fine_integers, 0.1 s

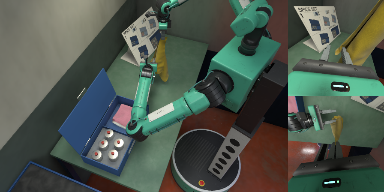R 532 18 1268, -3 -3 -100, 59 -81 0, 2. L 597 56 1072, 53 -80 -28, -83 -56 1, 36. Base. Camera -140 946 2135, 42 -46 -78, -75 -66 -1
53206,1827,126803,29725,9686,-584,179,59662,5608,107180,18913,-9970,14103,3615,0,0,0

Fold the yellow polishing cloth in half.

53199,1829,126815,29719,9701,-583,0,59501,5700,107080,18858,-10321,14256,3615,0,-1,2
